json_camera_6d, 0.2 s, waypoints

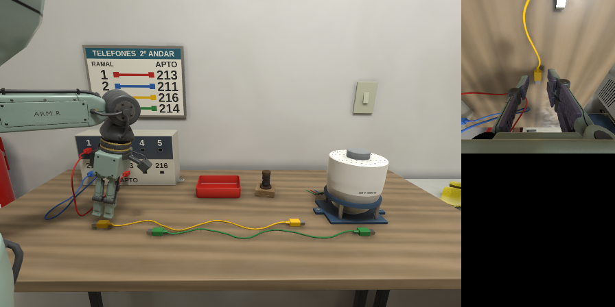R -300 127 605, -25 93 28, 2 29 -96, 34. Base. Camera 362, 1 -96 -29
{"arm": {"position": [-0.300, 0.127, 0.605], "rotation": [0.969, 0.233, 0.086, 0.015, 0.291, -0.957], "gripper": 0.034}, "base": [0.000, 0.000, 0.000]}

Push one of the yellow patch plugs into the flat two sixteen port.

{"arm": {"position": [-0.300, 0.129, 0.606], "rotation": [0.969, 0.232, 0.084, 0.013, 0.291, -0.957], "gripper": 0.034}, "base": [-0.001, -0.001, 0.000]}
